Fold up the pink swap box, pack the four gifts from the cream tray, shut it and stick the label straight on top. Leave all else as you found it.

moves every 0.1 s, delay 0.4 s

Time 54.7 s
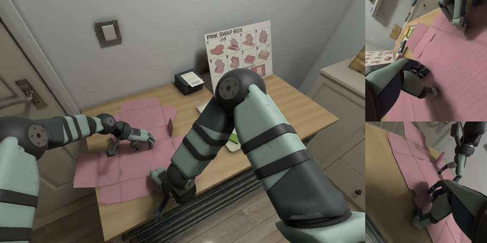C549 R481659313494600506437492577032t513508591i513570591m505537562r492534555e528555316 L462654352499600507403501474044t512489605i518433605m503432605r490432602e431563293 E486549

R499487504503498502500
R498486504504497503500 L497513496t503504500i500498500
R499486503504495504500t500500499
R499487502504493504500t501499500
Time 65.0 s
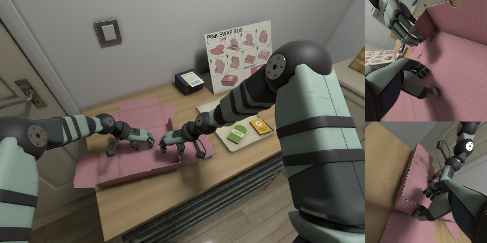C549 R490645340492600501401492512050t512505604i518568605m504568605r489569602e547542315 L462654352500600507404501473046t513490604i518432605m503432605r490432602e430563293 E486549

R494506482500493500500t502508500
Rt502508500
R503498509500502500500t501507500
R508494522500505500500t501505500
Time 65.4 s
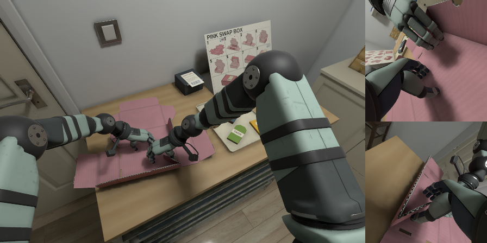C549 R481649332491600499401491486053t512502604i518568605m504568605r489569602e539547316 L462654352499600507404501473045t513489605i518431605m503432605r490432602e431562293 E486549

R513492525t501504500 Li502499500
R518492522500502500500t501502500 Lt500500499
R523492515t500499500
R526491508t499498500
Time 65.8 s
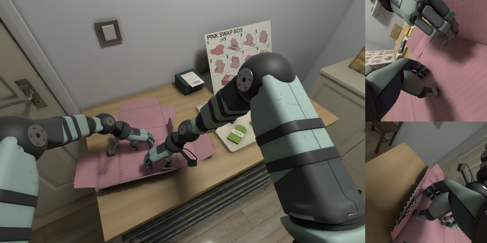C549 R480650329492600498402491481045t513510604i518568605m504568605r489569602e538547316 L462654352499600507404501473045t512489605i517431606m503432605r490432602e431563293 E486549

R522484499
R516475493t499498500
R509470497499499500500 Lt499499501
R502469505499498501500
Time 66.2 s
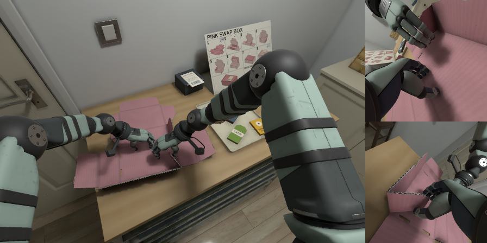C549 R488646338492600499401491485042t513513604i518568605m504568605r489569602e544546316 L462654352500600507404501473046t513490604i518432605m503432605r490432602e431563293 E486549

R494472519500497501500
R488476530500497501500
R491485524499497501500 Li501500500
R496494510
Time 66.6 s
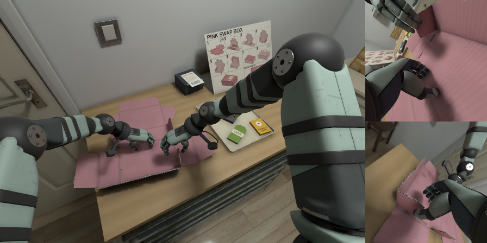C549 R495636337491600499402491485044t512511604i518568605m504568605r489569602e550537312 L462654352500600507404502473046t513490604i518431605m503432605r490432602e430563293 E486549

R499499502500500500500
R499500500 Li501500501
R499501500 L497514495
R498504505501499498500 L496503495498500500500t500498500
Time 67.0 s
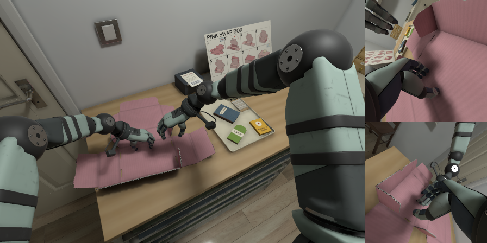C549 R492626346490599498403489481044t512511604i518568605m504568605r489569602e551537312 L462654352499600507404501473046t513490604i518432605m503432605r490432602e431563293 E486549

R495508512502498496500 L493488495497498500500
R482510511503498496500 L485472494497495499500t501500500
R467511505504498496500 L477463491497492497500t500501500i500501500
R461517502504499497500 L471464483499490496500t500501500i499501500
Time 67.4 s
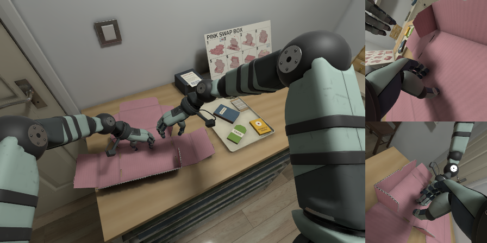C549 R492626346489599498403489480044t512511604i518568605m504568605r489569602e550537312 L462654352499600507404501473046t512490605i517432605m503432605r490432602e430562293 E486549

R463526503503500498500 L468469478501489495500
R469532505502500498500 L469472477502488495500
R474536506 L470473477502488495500
R483533504501500500500 L478479476501487497500
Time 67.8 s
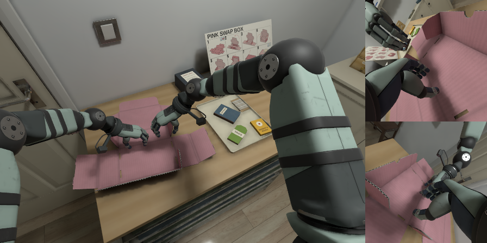C549 R484630350495600501403496477044t512511604i518568605m504568605r489569602e542541312 L456645348501600502406501466045t513489605i519432606m503432605r490432602e426553287 E486549

R491528502 L486488475500486499500
R497521500 L492492474500485500500
R500516498 L493494474500484500500
R501514498 L497498469499484501500
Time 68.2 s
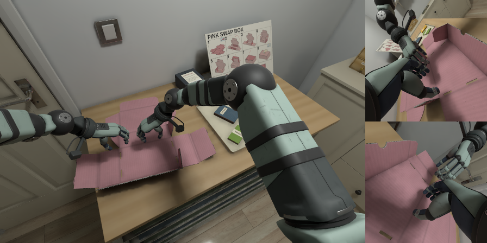C549 R471643353499600504403500477045t512511604i518568605m504568605r489569602e532555316 L443632339508600505414509450045t512489605i518432606m503432605r490432602e416539277 E486549

R500514499 L502502462499486501500
R501511499 L504503471499491501500
hold
R502511499t500502501
